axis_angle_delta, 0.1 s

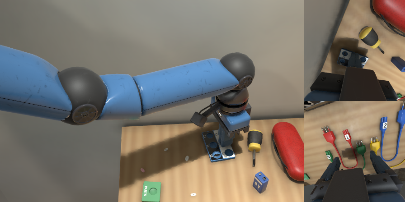R 529 44 65, 0 0 -100, 0 -100 0, 94. L 605 469 19, 0 0 -100, 40 -92 0, 0. Camera 494 -90 737, -8 69 -72, 100 5 -6

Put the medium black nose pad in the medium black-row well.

right position: 0.1 0.0 0.0
left position: -0.1 -0.1 -0.3
